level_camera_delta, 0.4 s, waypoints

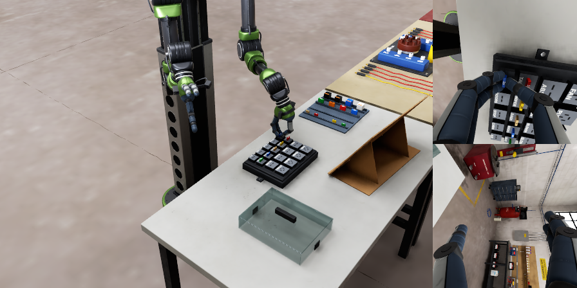R -101 708 1165, 22 17 -96, 4 -99 -17, 126, tips 0 -75 146, 12 74 147, -12 74 147. L 236 1074 1555, -9 99 6, 77 11 -63, 0, tips 0 8 144, 12 -9 146, -12 -9 146. Base. Camera 1966, -2 58 81, 100 4 0

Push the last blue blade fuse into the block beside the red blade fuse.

R501500499500500500500t500500500i500500500m500500500 L500500500500500500506t500504500i500496500m500497500 B500500500
